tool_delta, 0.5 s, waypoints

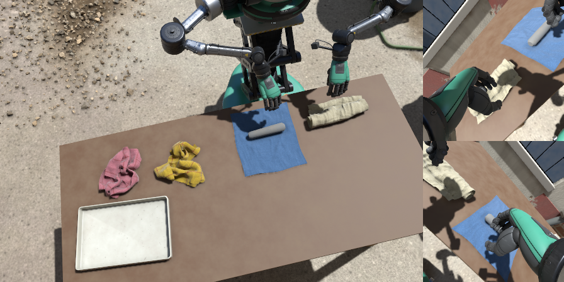R 164 1255 757, 1 100 -1, 45 -1 -89, 35, tips 15 22 124, 21 71 125, 4 72 125, -12 72 121, -28 75 109. L 407 1251 806, 0 100 1, 4 -1 100, 35, tips 15 -22 124, 21 -71 126, 4 -72 125, -13 -72 122, -28 -74 109. Base. Camera 2154, -6 91 42, 100 7 0

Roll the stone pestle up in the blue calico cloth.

R375464543500500500499t500500500i500500500m500500500r500500500l500500500 L692453547501500503501t500500500i500500500m500499500r500500500l500500500 B500500500
